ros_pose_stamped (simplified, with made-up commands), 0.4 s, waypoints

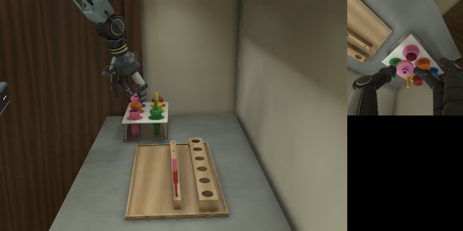R 651 109 187, 28 16 -95, -51 86 -1, 43, tips 0 -35 175, 30 95 176, 0 32 177, -30 99 175. Camera 508 -1234 570, 20 92 -33, 98 -22 -2
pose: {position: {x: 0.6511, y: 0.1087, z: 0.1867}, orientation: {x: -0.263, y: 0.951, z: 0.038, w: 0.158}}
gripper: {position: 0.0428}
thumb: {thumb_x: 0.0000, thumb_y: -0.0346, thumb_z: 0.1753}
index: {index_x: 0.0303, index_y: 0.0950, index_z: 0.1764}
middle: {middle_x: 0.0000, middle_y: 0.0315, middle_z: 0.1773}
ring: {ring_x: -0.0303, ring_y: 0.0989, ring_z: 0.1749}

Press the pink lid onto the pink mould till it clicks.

pose: {position: {x: 0.6419, y: 0.1277, z: 0.1607}, orientation: {x: -0.293, y: 0.953, z: 0.020, w: 0.075}}
gripper: {position: 0.0279}
thumb: {thumb_x: 0.0000, thumb_y: -0.0289, thumb_z: 0.1743}
index: {index_x: 0.0303, index_y: 0.0949, index_z: 0.1764}
middle: {middle_x: 0.0000, middle_y: 0.0248, middle_z: 0.1762}
ring: {ring_x: -0.0303, ring_y: 0.0985, ring_z: 0.1751}
